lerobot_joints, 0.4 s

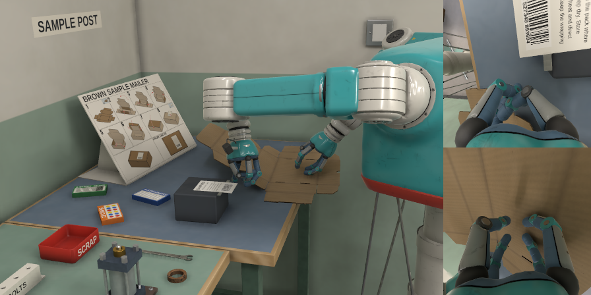R joints 85 43 -109 112 -154 44 138, 474 -89 22, 53 34 -78, -84 31 -44, 31, tips 0 -23 123, 21 0 122, 0 21 122, -24 0 123. L joints 79 37 -86 77 -81 93 121, 449 192 47, -33 18 -93, 41 91 3, 0, tips 0 -25 79, -13 0 93, 0 1 108, -98 0 106. Torso joints 482. Base. Camera -409 1102 554, 69 -66 -30, -70 -71 -4
{"right_j1.pos": 85.0, "right_j2.pos": 42.7, "right_j3.pos": -109.4, "right_j4.pos": 112.4, "right_j5.pos": -153.8, "right_j6.pos": 43.8, "right_j7.pos": 137.5, "right_grip.pos": 25, "right_thumb_x.pos": 0.0, "right_thumb_y.pos": -23.4, "right_thumb_z.pos": 123.2, "right_index_x.pos": 20.9, "right_index_y.pos": 0.0, "right_index_z.pos": 121.9, "right_middle_x.pos": 0.0, "right_middle_y.pos": 21.2, "right_middle_z.pos": 122.1, "right_ring_x.pos": -24.1, "right_ring_y.pos": 0.0, "right_ring_z.pos": 123.1, "left_j1.pos": 79.0, "left_j2.pos": 36.6, "left_j3.pos": -86.0, "left_j4.pos": 77.2, "left_j5.pos": -81.5, "left_j6.pos": 92.7, "left_j7.pos": 121.1, "left_grip.pos": 0, "left_thumb_x.pos": 0.0, "left_thumb_y.pos": -24.6, "left_thumb_z.pos": 78.6, "left_index_x.pos": -13.4, "left_index_y.pos": 0.0, "left_index_z.pos": 92.7, "left_middle_x.pos": 0.0, "left_middle_y.pos": 1.3, "left_middle_z.pos": 107.7, "left_ring_x.pos": -98.1, "left_ring_y.pos": 0.0, "left_ring_z.pos": 106.5, "t1.pos": 481.6, "forward.pos": 0.0, "left.pos": 0.0, "turn_left.pos": 0.0}

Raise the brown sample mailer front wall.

{"right_j1.pos": 84.6, "right_j2.pos": 42.2, "right_j3.pos": -109.7, "right_j4.pos": 111.6, "right_j5.pos": -154.0, "right_j6.pos": 43.4, "right_j7.pos": 137.4, "right_grip.pos": 31, "right_thumb_x.pos": 0.0, "right_thumb_y.pos": -23.6, "right_thumb_z.pos": 123.6, "right_index_x.pos": 30.4, "right_index_y.pos": 0.0, "right_index_z.pos": 125.1, "right_middle_x.pos": 0.0, "right_middle_y.pos": 28.7, "right_middle_z.pos": 125.1, "right_ring_x.pos": -24.0, "right_ring_y.pos": 0.0, "right_ring_z.pos": 123.5, "left_j1.pos": 79.1, "left_j2.pos": 36.3, "left_j3.pos": -86.0, "left_j4.pos": 76.7, "left_j5.pos": -81.7, "left_j6.pos": 92.6, "left_j7.pos": 120.4, "left_grip.pos": 0, "left_thumb_x.pos": 0.0, "left_thumb_y.pos": -23.4, "left_thumb_z.pos": 85.3, "left_index_x.pos": -17.7, "left_index_y.pos": 0.0, "left_index_z.pos": 81.8, "left_middle_x.pos": 0.0, "left_middle_y.pos": 12.4, "left_middle_z.pos": 95.1, "left_ring_x.pos": -97.7, "left_ring_y.pos": 0.0, "left_ring_z.pos": 107.0, "t1.pos": 481.3, "forward.pos": 0.0, "left.pos": 0.0, "turn_left.pos": 0.0}
